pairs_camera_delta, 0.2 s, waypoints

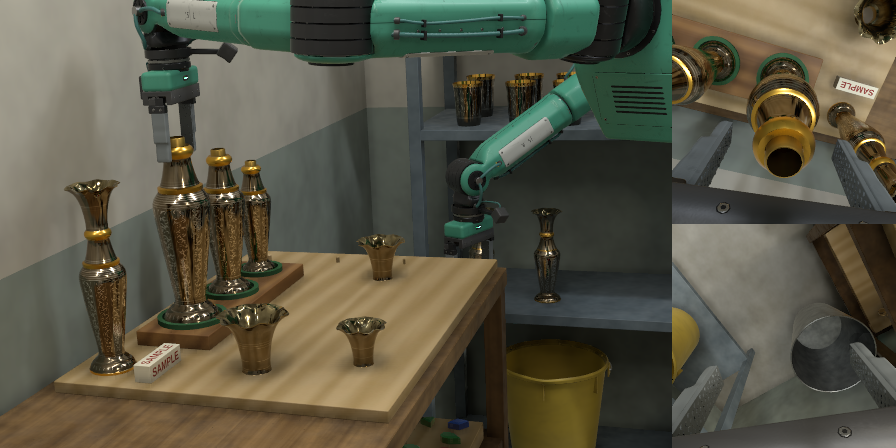R 279 107 2208, 6 97 24, -67 21 -71, 110. L -242 -114 1616, 5 97 23, -25 23 -94, 87. Base. Camera 1394, -6 -97 -24

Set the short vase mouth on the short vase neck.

R: position x=+0 y=+0 z=+0 | L: position x=-1 y=-2 z=-1 | base forward=+0 left=+0 turn_left=+0.0
